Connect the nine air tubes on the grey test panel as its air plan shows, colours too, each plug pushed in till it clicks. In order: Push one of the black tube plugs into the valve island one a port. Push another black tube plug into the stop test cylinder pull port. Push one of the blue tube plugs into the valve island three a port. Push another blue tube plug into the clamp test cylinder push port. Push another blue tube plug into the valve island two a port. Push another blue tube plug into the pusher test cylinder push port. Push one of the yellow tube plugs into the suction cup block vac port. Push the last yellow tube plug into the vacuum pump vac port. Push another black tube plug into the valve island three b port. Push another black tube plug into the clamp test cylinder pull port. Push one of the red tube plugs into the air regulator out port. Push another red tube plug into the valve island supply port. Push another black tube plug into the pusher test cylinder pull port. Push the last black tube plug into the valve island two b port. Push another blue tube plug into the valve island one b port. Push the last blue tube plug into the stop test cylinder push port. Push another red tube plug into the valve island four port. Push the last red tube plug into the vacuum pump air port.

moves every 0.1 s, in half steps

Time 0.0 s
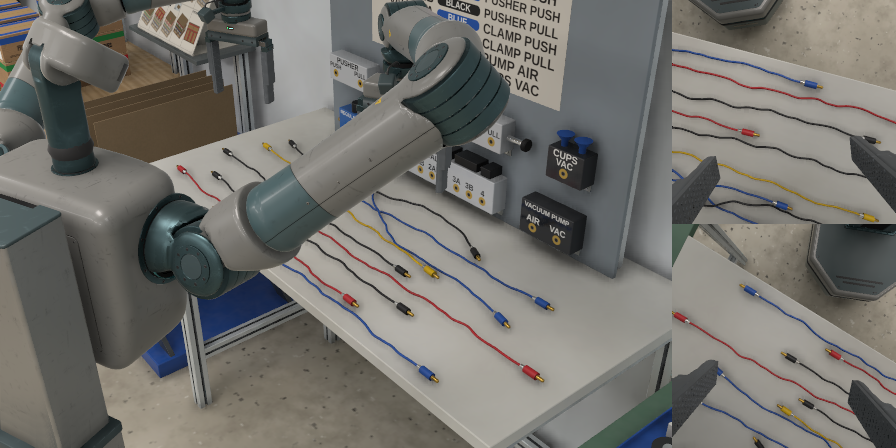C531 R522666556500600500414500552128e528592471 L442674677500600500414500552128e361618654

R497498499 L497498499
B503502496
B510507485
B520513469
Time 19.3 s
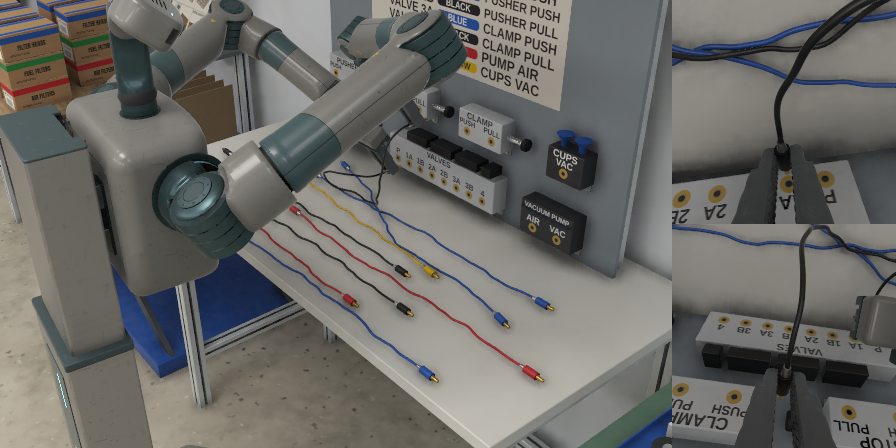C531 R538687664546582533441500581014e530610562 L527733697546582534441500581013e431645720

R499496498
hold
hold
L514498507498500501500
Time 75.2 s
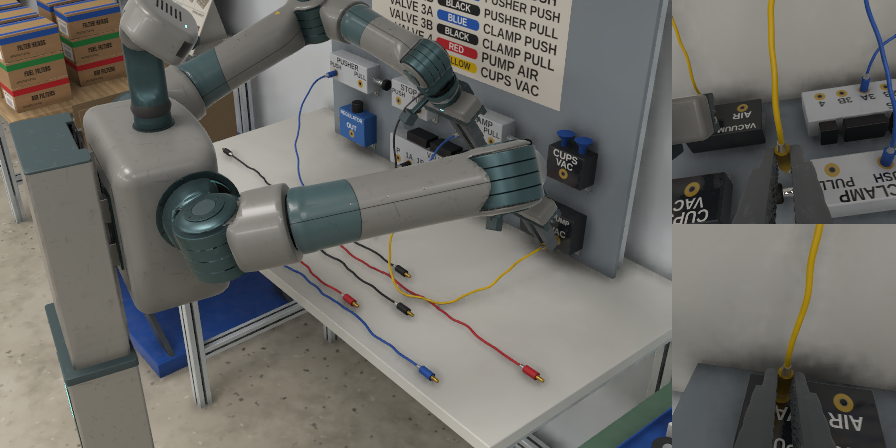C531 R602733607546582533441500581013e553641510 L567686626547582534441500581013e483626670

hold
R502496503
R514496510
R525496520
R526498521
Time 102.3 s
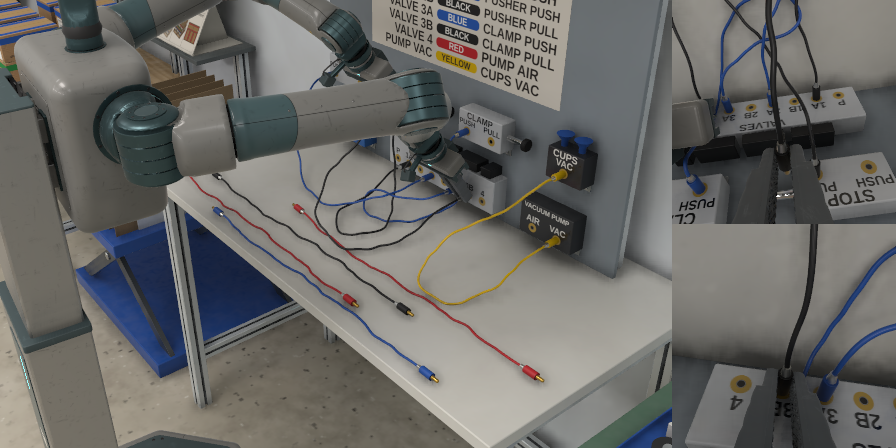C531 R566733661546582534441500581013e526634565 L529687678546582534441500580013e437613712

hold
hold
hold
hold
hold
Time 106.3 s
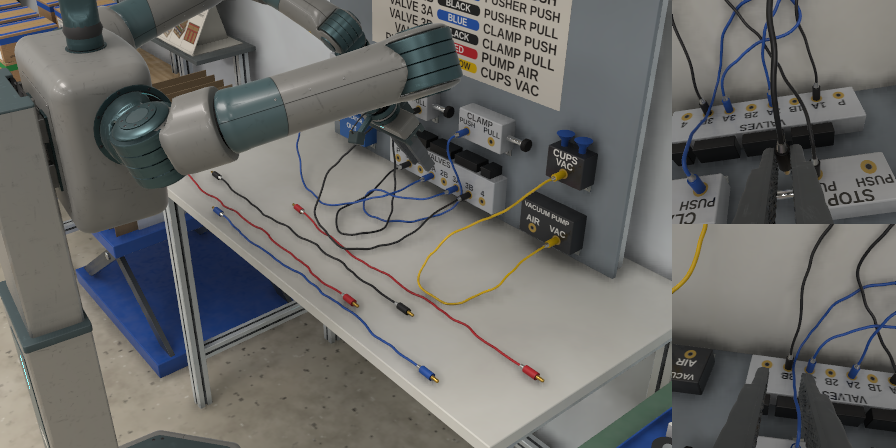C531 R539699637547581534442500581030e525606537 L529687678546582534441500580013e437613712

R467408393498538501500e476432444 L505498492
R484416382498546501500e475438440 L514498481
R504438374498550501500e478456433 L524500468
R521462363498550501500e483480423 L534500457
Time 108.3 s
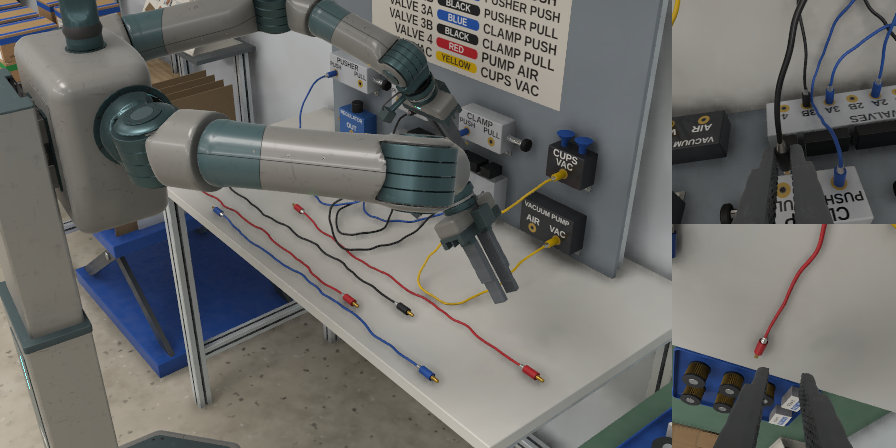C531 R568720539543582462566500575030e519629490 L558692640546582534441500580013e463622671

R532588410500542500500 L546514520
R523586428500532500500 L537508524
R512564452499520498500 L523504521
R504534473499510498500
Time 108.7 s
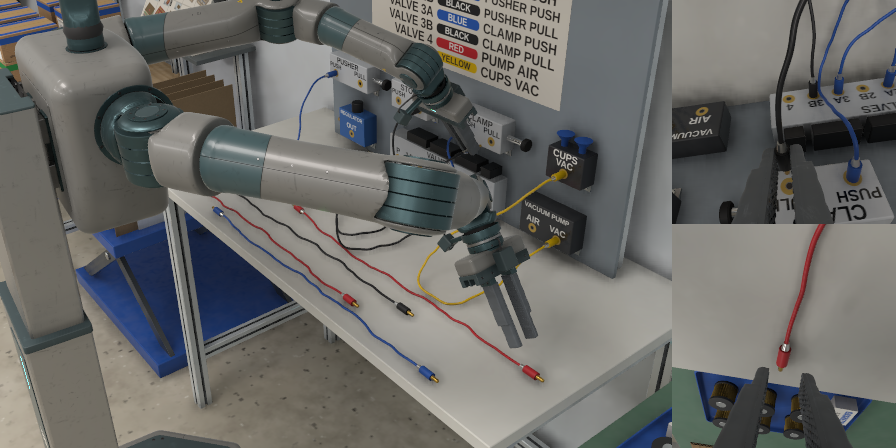C531 R573734527534582454580501560030e519636489 L565694643546582534441500580013e464625668

R499510491
hold
hold
hold
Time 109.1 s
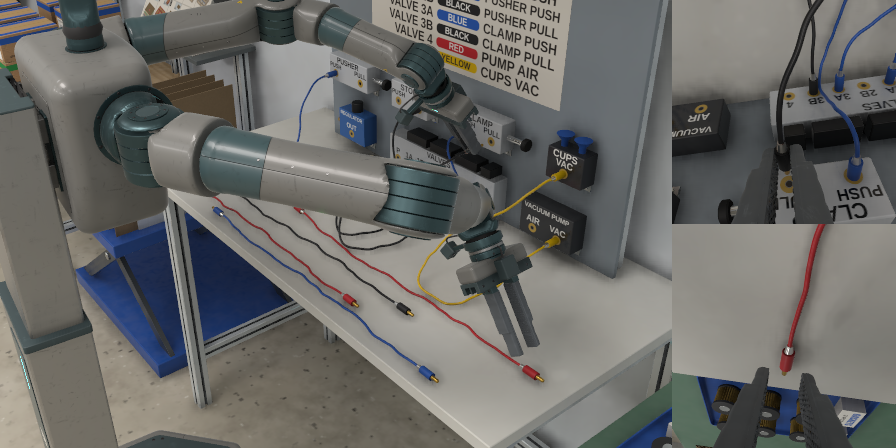C531 R573735525533582453581500559030e519637490 L566694643546582534441500581013e465625668

hold
hold
R499496503
hold
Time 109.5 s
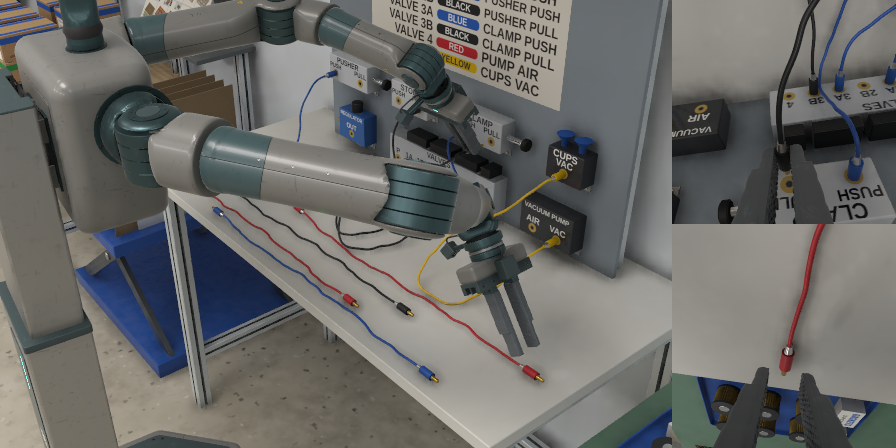C531 R573736525533582454581500559030e519637490 L566694643546582534441500580013e465625668

hold
hold
hold
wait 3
L508496509
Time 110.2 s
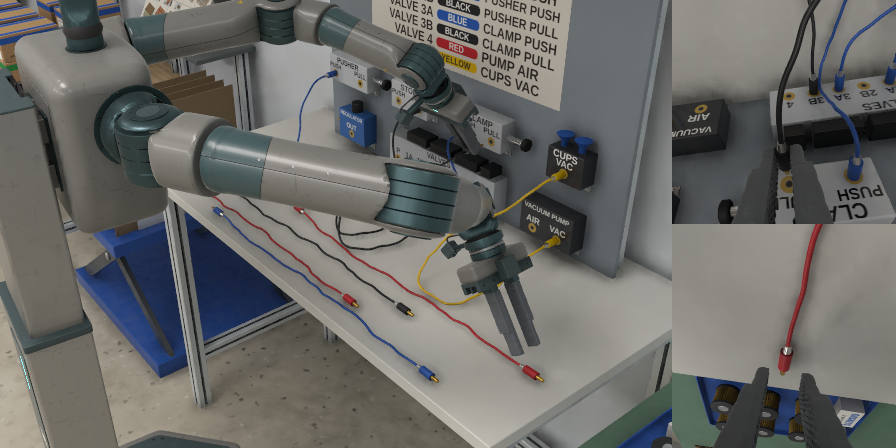C531 R573735526533582454581500559030e519637490 L566694643546582534441500580013e465625668

L520496516500502500500
L526496521
L525498520
L519498519
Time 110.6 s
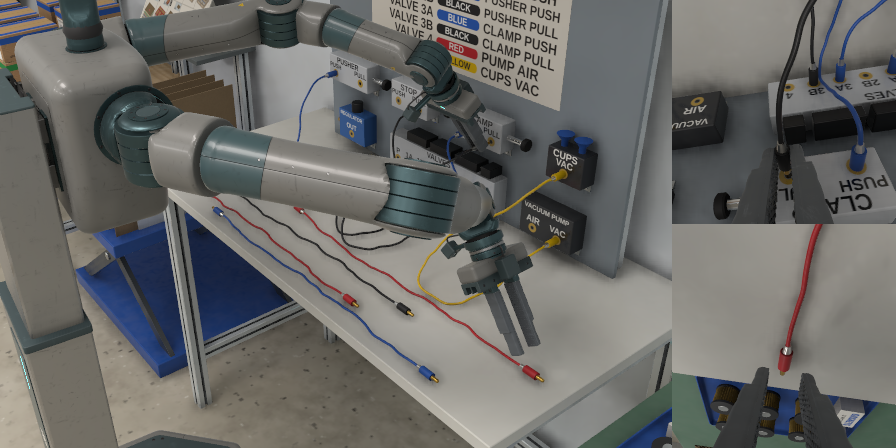C531 R574735526533582454581500559030e519637490 L571694646546582534441500581013e465626666

L519498519
L524496523
L530496524
L529498522
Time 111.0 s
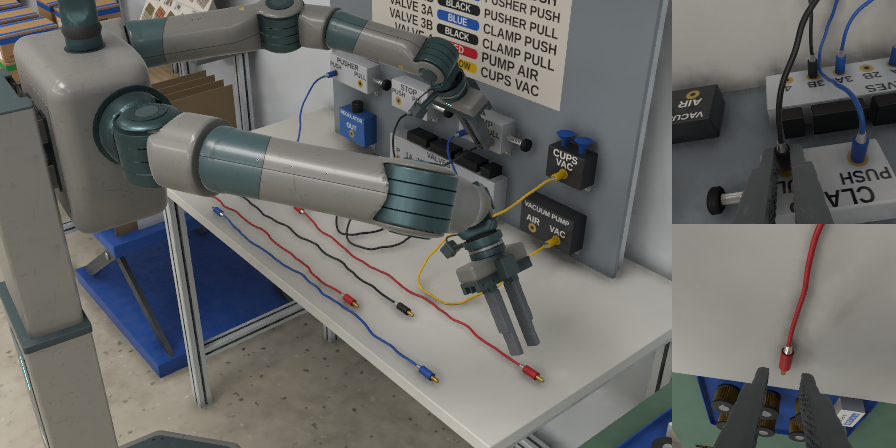C531 R573735525533582454581500559030e519637490 L573694648545583533441500581013e466628663

hold
L507498507
L496498500
L494498499
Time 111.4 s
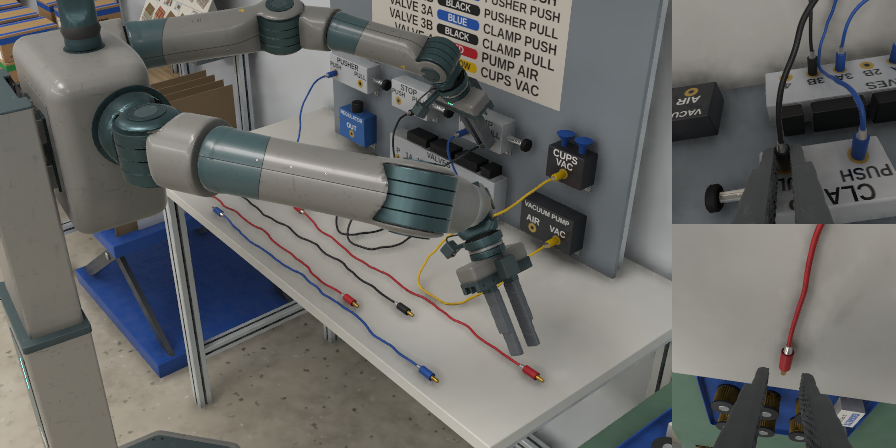C531 R573735525533582454581500559030e519637490 L574694649545583533441499581013e466629662

hold
L494498499
hold
hold
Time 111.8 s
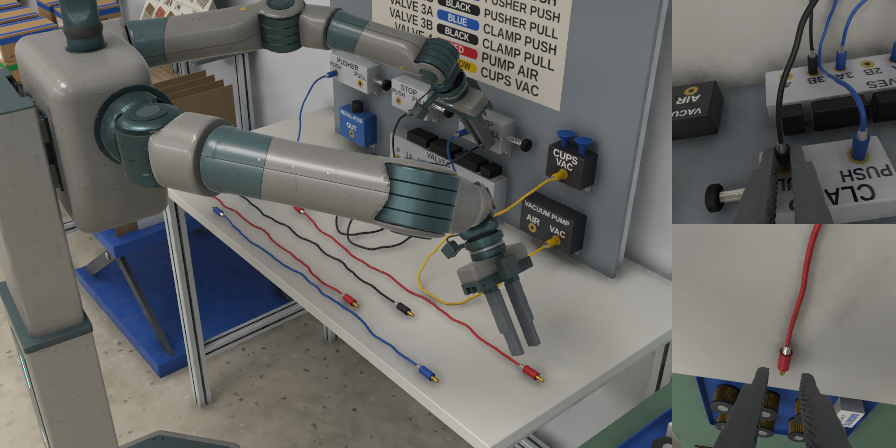C531 R574735526533582454581500559030e520637490 L574694649546582534441500581013e466628663

hold
L494498499500500500512
hold
hold
hold
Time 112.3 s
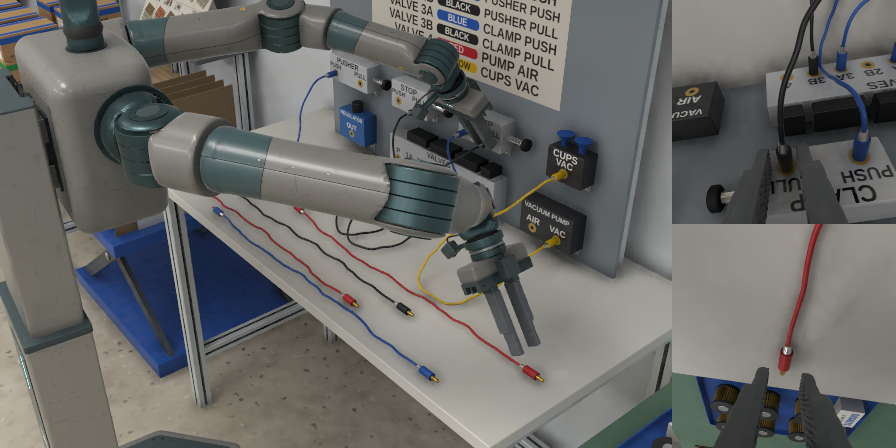C531 R574735525533582454581500559030e519637490 L574694649546582534441500581025e466628663

L483486496
L461466484
L432448472500498500505
L403440467500494500500
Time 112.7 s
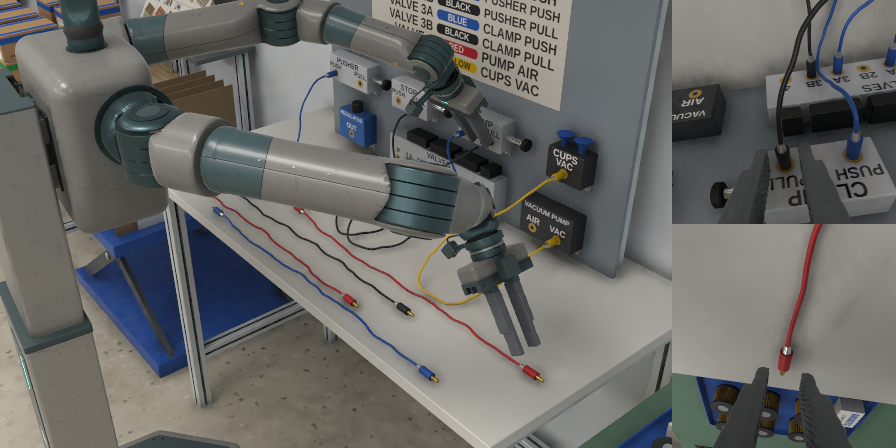C531 R574735526533582454581501559030e519637490 L570691647546582534441500581030e465624667

L380446473498484501500
L363458483498472501500
L354472492498462501500
L350482499501456502500
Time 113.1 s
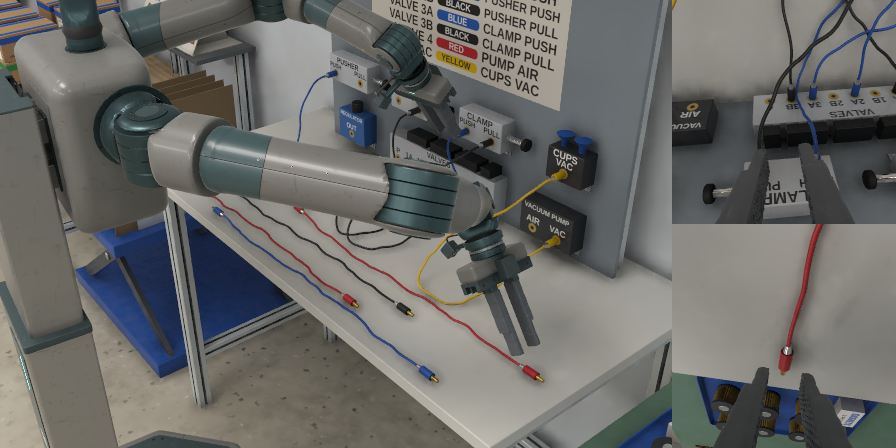C531 R573735526533582454581500559030e519637490 L553684643544582537434501575030e460614675

L349488502501454502500
L347490503499452503500
L347490503499452503500
L345490503499452503500e488462503
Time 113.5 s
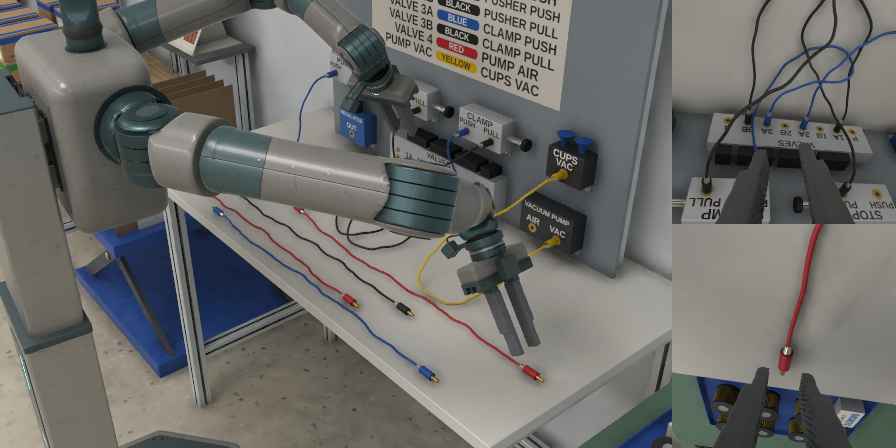C531 R573735526533582454581500559030e519637490 L527682643532582548416501554030e457609680

L346492504501452502500e484440494
L345496507501452502500e481430489
L346502509501452502500e480430487
L347512513499452503500e479440490
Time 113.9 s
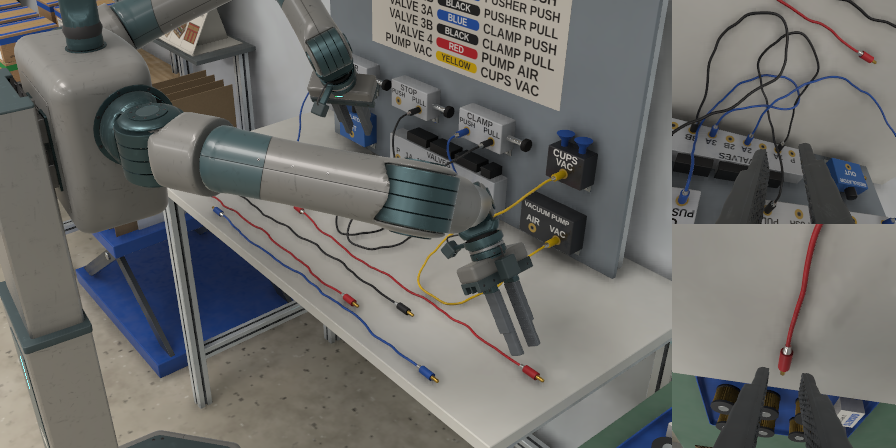C531 R573735525533582454581500559030e519637490 L503681644519582554405501532030e454599680

L349524521499450503500e482462502
L356540531499450503500
L374560541499450503500
L398582552499452503500
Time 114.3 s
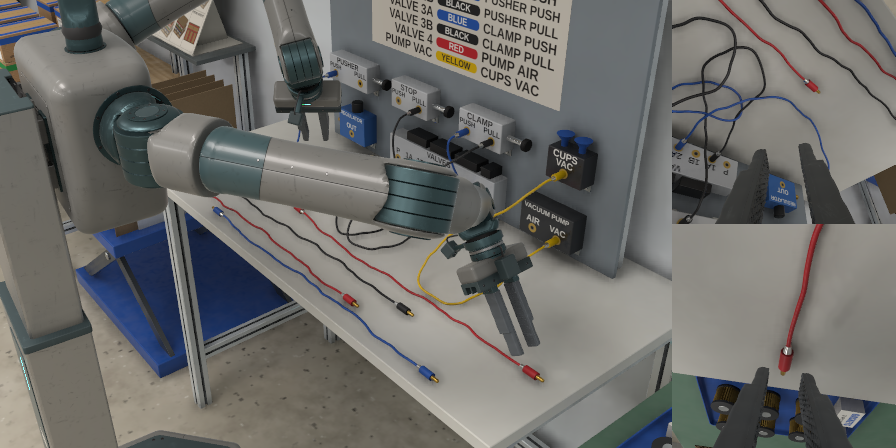C531 R573735525533582454581500559030e519637490 L480687648504582557400501506030e451595681

L430600562499452503500
L460612567499452503500
L485616569501452502500
L499618569501454502500
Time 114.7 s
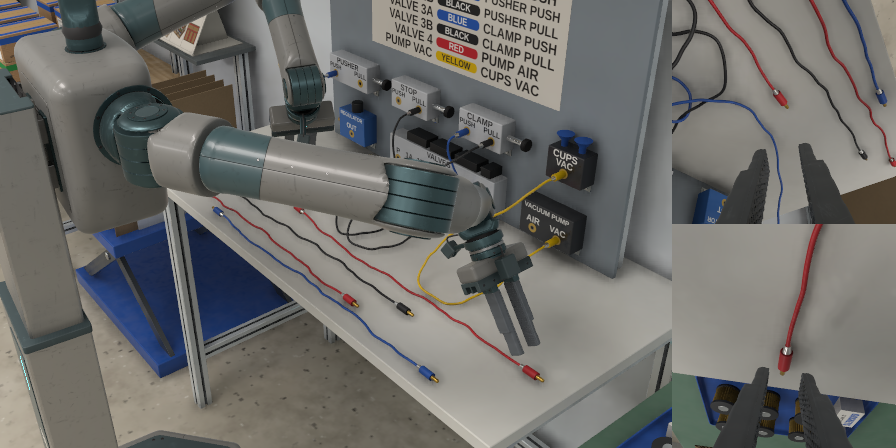C531 R573735526533582454581500559030e519637490 L472704658488582556402500479030e452607689

L506620568500454500500
L503622564499454498500e497610543
L495620555501460497500
L485614543502468499500
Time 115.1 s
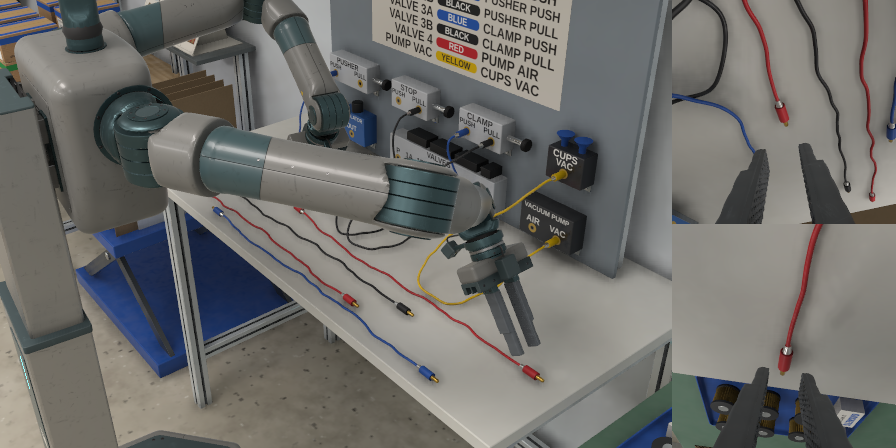C531 R574735526533582454581500559030e519637490 L473721667475582552410499457030e452624695

L481590526502478499500
L485554514
hold
hold
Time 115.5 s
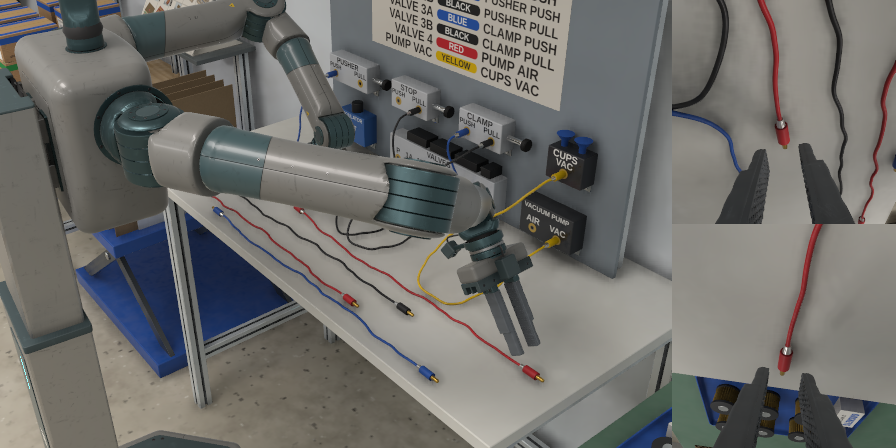C531 R574735526533582454581500559030e519637490 L471735672469581549416500446030e452633697

L497500499
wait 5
L497498499
hold
hold
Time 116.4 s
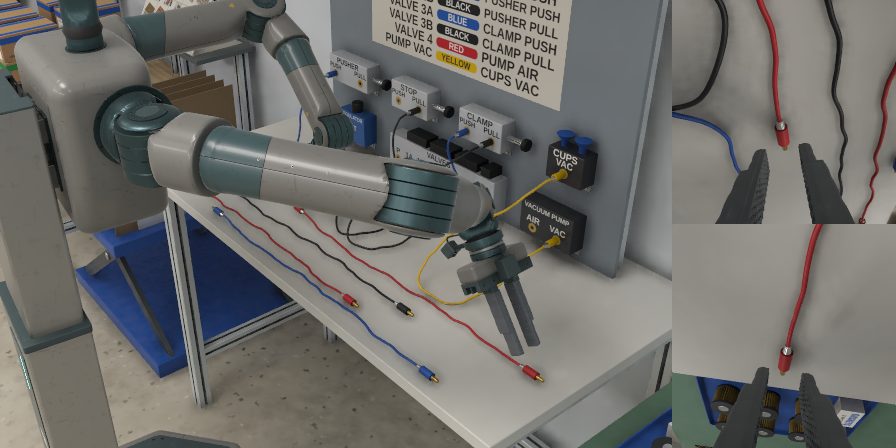C531 R573735526533582454581500559030e519637490 L471735671469582549416500446030e452633697

R503520493 L494522509499500498500
R509542485 L489544516
R511554481 L485558521497502499500
R510550482 L486552519
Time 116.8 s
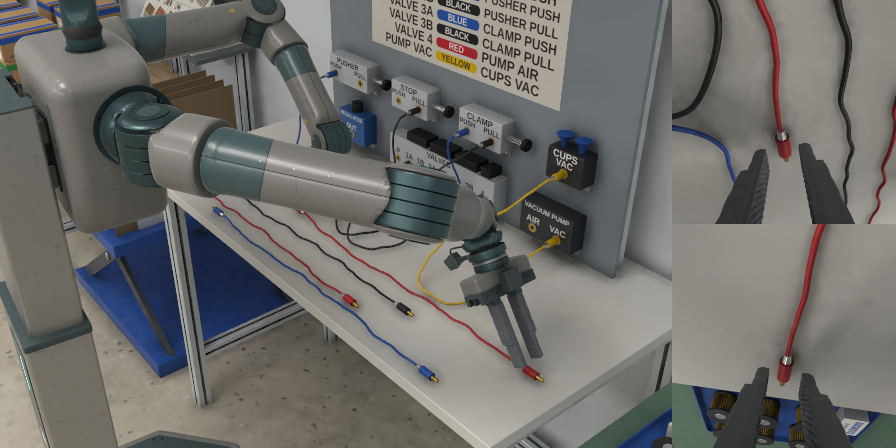C531 R575741524533582453581501559030e520640491 L470740673469582549416500447030e451637698

R505534490501500497500 L489536512
hold
L497506502
hold
